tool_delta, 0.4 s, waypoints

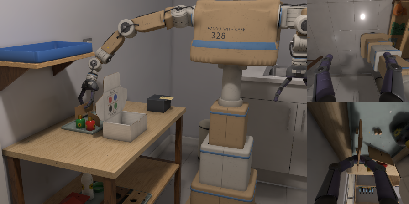R -369 496 1674, -21 87 -45, 91 0 -42, 0, tips 0 -6 145, 0 7 146. L 587 357 1301, 0 100 0, -93 0 37, 126, tips 0 75 146, 0 -74 147. Base. Camera 574, 0 27 96, 100 0 0

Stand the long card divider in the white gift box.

R540539420491494502500t500515492i500477487 L500500500500500500500 B500500500
